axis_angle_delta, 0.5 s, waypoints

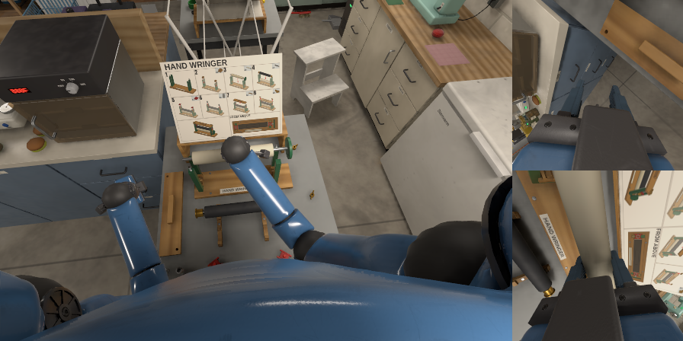R 545 7 229, 50 1 -86, 86 1 50, 47. L 490 384 153, 51 21 -84, -78 -29 -55, 49. Base. Head -7 62. Camera 96 -8 930, 47 -6 -88, -12 -99 0

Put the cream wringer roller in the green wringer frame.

right position: -0.2 0.0 -9.3; rotation: -0.01 0.00 -1.00 0.5; gripper: 3.8
left position: -0.1 0.0 0.0
base: 0.0 0.0 0.0
